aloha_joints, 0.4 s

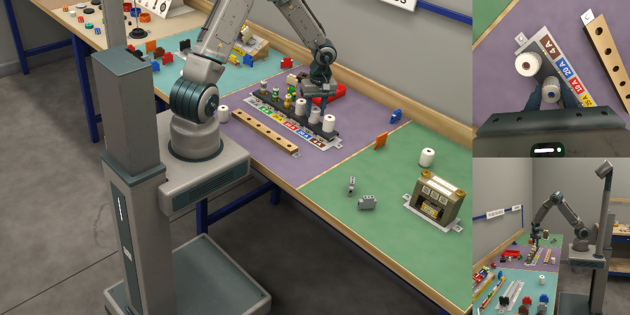R joints -18 35 -34 115 31 38 85, 509 -71 77, 0 0 -100, -86 51 0, 36. Torso joints 531. Base. Camera -608 -948 968, 52 59 -62, 77 -64 3
[-0.318, 0.613, -0.591, 2.014, 0.539, 0.667, 1.489, 0.33, 0.531, 0.000, 0.000, 0.000]

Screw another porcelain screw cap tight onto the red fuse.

[-0.321, 0.615, -0.598, 2.016, 0.546, 0.667, 1.510, 0.43, 0.531, 0.000, 0.000, 0.000]
